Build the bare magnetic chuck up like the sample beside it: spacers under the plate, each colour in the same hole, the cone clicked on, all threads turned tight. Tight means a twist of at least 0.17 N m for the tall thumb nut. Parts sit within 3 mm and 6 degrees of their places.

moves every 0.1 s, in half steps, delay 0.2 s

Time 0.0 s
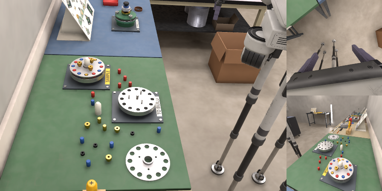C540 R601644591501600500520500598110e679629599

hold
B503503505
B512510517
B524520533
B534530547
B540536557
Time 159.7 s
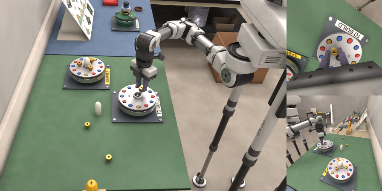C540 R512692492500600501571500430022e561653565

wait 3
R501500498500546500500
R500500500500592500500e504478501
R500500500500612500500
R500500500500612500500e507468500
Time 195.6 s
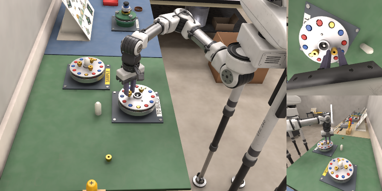C540 R499692483501600500418501443022e552638556

R498500499500614500500e509464494
R498500499500614500500e504482498
R499500502502614501500e502498501
R500500500502612501500
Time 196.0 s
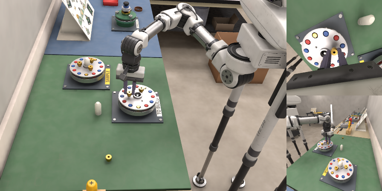C540 R499692483501600501402501520021e553631554

R500500500502612501500e500500500
R500500500501614503500
R500500500499614502500e503494499
R500500500500614500500e499506502
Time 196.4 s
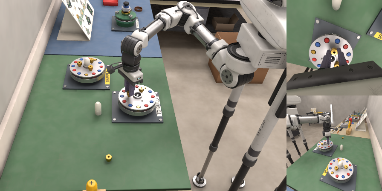C540 R499692483502600501448500585021e553630554

R500500500500612500500
R500500500500612500500e501504503
R500500500500614500500e499504502
R500500500502614501500
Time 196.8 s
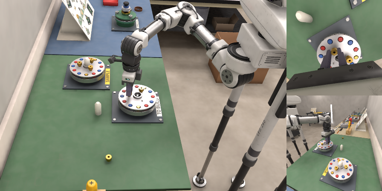C540 R499692483501600501527499596021e553630554

R500500500502614501500e500500500
R500500500502612501500
R500500500500612500500
R498500499499606502510
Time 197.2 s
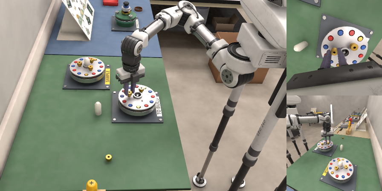C540 R499692483501600501589498546021e553630554

R498500499499568502508
R498500499500526500500
hold
R500500500
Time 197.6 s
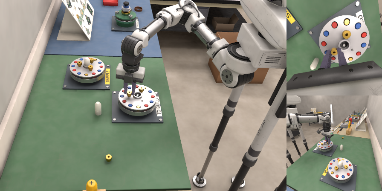C540 R499692483501600500598499479021e554627554

hold
R500500500500492500500
R500500500500456500500
R500500500500414500500e495522507
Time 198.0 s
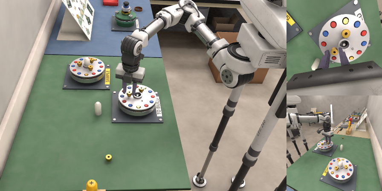C540 R499692483502600501597499477029e554627553

R500500500500392500500
R500500500500386500500
R500502500500386500500e493534507
R500502500500388500500
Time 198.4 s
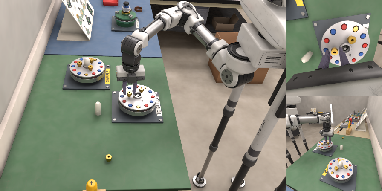C540 R499692483501600501596499528029e553631554

R500500500500388500500e493528503
R500500500499388497500
R500500500501386498500e493528503
R500500500500386500500
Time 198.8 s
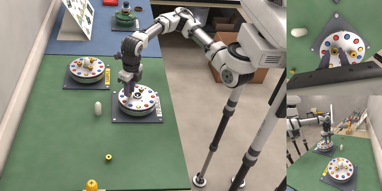C540 R499692483501600501545499589029e552638556

R501500498500388500500e494522501
R500500500500388500500
R500500500500386500500e494520498
R500502500501386498500
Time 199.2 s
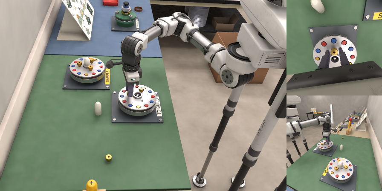C540 R499692483501600500466500594029e550644556

R500500500500388500500e496522499
R500500500500388500500e502498501
R500500500500388500500e504482501
R500500500500386500500
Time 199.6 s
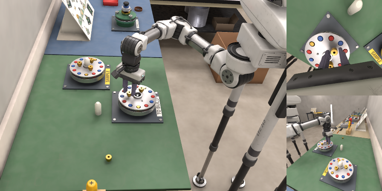C540 R499692483501600501408501539029e549649556

R500500500499386497500e496516499
R500500500501388498500e500494500
R500500500500388500500e504480501
R500500500500386500500e503494502
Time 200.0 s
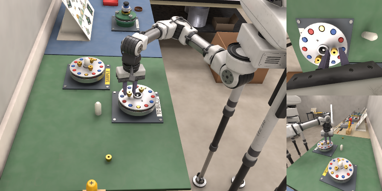C540 R499692483501600500409501460029e549649556

R500500500498386499500
R500500500498388499500e499512502
R500500500500388500500e503484499
R500500500500388500500e505486503
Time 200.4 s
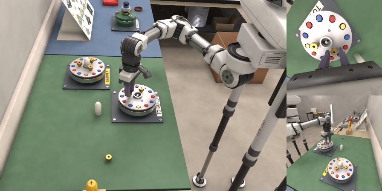C540 R499692483501600501467501406029e549648556

R500500500500386500500
R500500500498394499500e497518501
R500500500498432499500
R500500500500474500500
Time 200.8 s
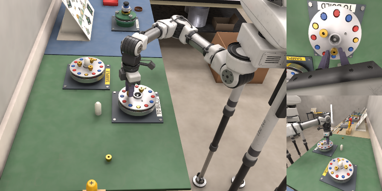C540 R499692483501600501546500411029e549648556

hold
R500500500500500500471
R500500500
hold
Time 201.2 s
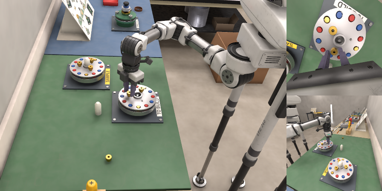C540 R499692483501600501570500429029e549649556

hold
hold
hold
hold
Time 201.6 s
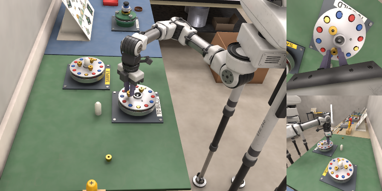C540 R499692483501600500570499429022e549650556

hold
R500500500500546500500
R500500500502592501500e503482499
R500500500502612501500
R500500500502612501500e508474503
R500500500500612500500
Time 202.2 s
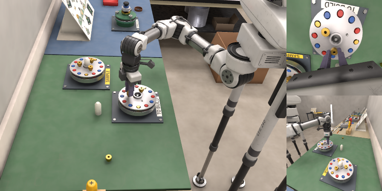C540 R499692483501600501535500406022e549648556

R500500500500612500500e507472500
R500500500502614501500
R500500500502614501500e505470496
R500500500500612500500e507470497
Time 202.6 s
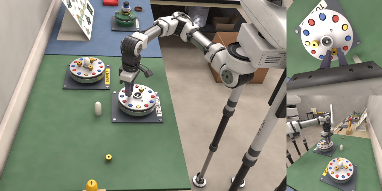C540 R499692483501600500457501410022e550643556

R500500500500612500500
R500500500500614500500e508468496
R500500500500614500500
R498500499502614501500e507464493
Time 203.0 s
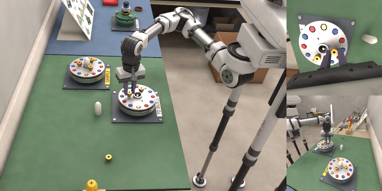C540 R499692483501600501405501470022e552638556

R498500499500612500500
R498500499500612500500
R498498499500612500500e499494497
R498498499502614501500e498498499
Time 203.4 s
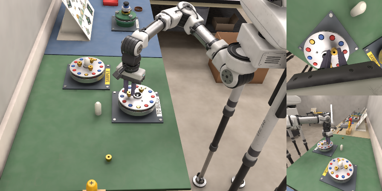C540 R499692483501600501413501549021e553631554

R498500499502614501500e496512502
R498500499501614503500
R498500499501612503500e501504503
R497500501501612503500e501504503
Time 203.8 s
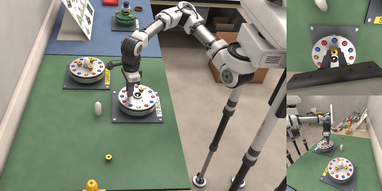C540 R499692483502600501477500597021e553630554

R497498501500612500500
R497500501500614500500e500500500
R497500501501614503500
R497500501501614503500e503494499
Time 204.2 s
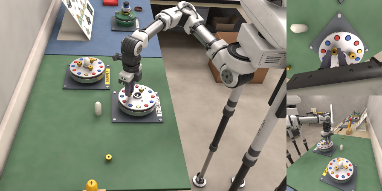C540 R499692483502600501554499584021e553630554

R499500502502614501500e499506502
R499498502502612501500
R499498502502606501510
R499498502502568501508
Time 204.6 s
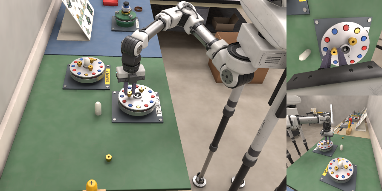C540 R499693483501600501598498517021e553630554

R499498502500526500500
hold
hold
R500500500502500501500
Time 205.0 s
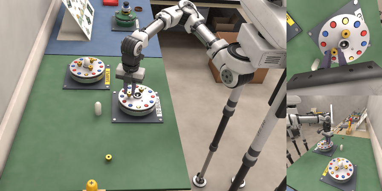C540 R499692483502600500597498477026e554629554

R501502498502492501500
R501502498500454500500
R500500500498414499500e494524505
R500500500498392499500
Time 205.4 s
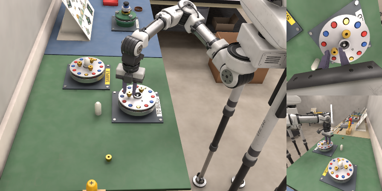C540 R499692483501600501598499482029e554628554

R500500500500388500500
R500502500500386500500e492532504
R500500500500386500500
R500500500500388500500
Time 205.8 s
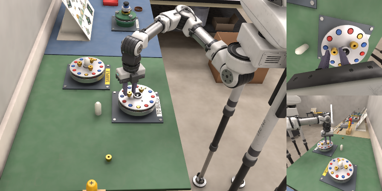C540 R499692483501600500583499556029e552635555

R500500500501388498500e491524499
R500500500501388498500
R500500500500386500500
R501500498498386499500e494524501
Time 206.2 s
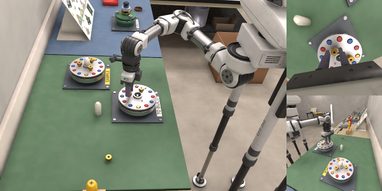C540 R499692483501600501516499599029e551641556

R500500500500388500500
R500500500500388500500
R500502500500386500500e496522499
R500500500500386500500e497508498
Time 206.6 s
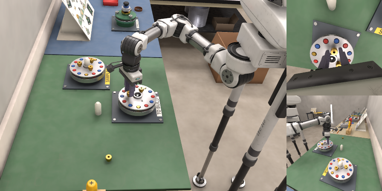C540 R499692483501600501439500579029e550646556

R500500500500388500500e503484499
R500500500500388500500e501486498
R500500500500388500500
R501500498500386500500e496520499
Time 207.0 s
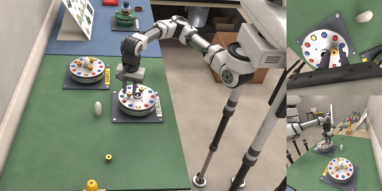C540 R499692483501600501401501510029e549648556

R500500500500386500500e501488498
R500500500500386500500e504480501
R499500502500388500500
R500500500498388499500e496522499
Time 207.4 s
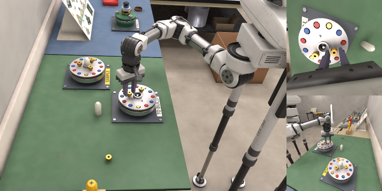C540 R499692483501600501425501434029e549648556

R500500500500388500500e502498501
R500500500500386500500e504480501
R500500500500386500500
R500500500498388499500e497516501
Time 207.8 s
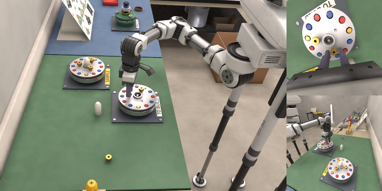C540 R499692483501600501496501400029e549649556

R500500500500396500500
R500500500500432500500
hold
R500500500500496500500
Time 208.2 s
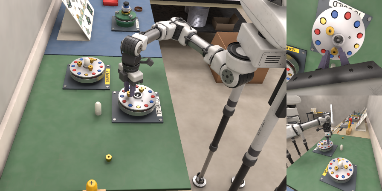C540 R499692483501600501567500425029e549650556

R500500500500500500471
hold
hold
hold
hold
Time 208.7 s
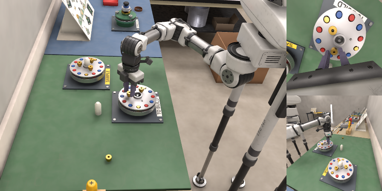C540 R499692483501600501570500429023e548651556

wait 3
R500500500500542500500e503484499
R500500500500584500500
R502500501500602500500e506478502
R502500501502604501500
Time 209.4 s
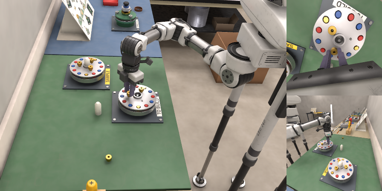C540 R499692483501600500562500422022e549650556

R500500500502604501500e506476502
R500500500500604500500
R500500500500604500500e506476499
R500500500500604500500
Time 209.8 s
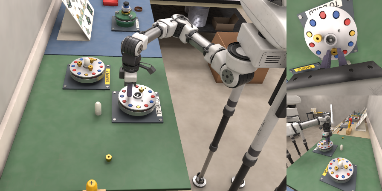C540 R499692483501600501493501400021e550646556

R500500500500604500500e505472496
R500500500500604500500
R500500500502604501500e505470496
R500500500502604501500
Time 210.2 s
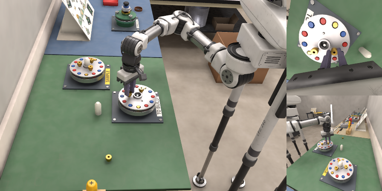C540 R499692483501600500426501432021e551641556

R500500500500604500500e506468495
R499500502500604500500
R499500502500604500500e507466493
R499500502500604500500
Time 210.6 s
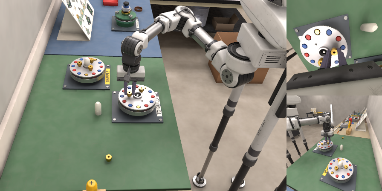C540 R499693483501600501400501501021e552635555

R500500500502604501500e501496498
R500500500502604501500
R500498500500604500500
R500500500500600500500e499502502
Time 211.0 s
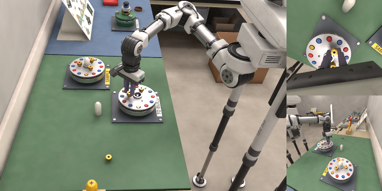C540 R499693483501600501428500569021e553630554

R500500500500582500500
R500498500500562500500
R500498500500552500500
R500498500500548500500
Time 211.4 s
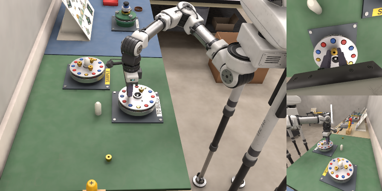C540 R499693483501600501488500599021e553631554

R500498500502548501500e500500500
R500498500502548501500e495518504
R500498500500550500500
R500498500500550500500
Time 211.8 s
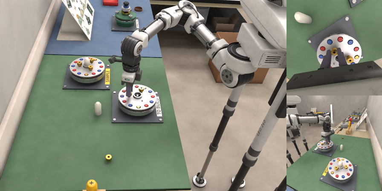C540 R499693483501600501524499597021e553629554

R500498500500548500500
R500498500500546500500
R500500500500492500500
hold
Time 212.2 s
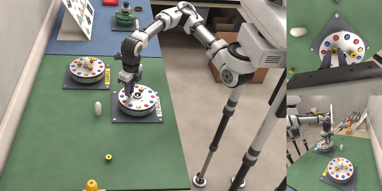C540 R499693483501600501556499583021e553630554

hold
hold
hold
R500500500500538500500e505480496
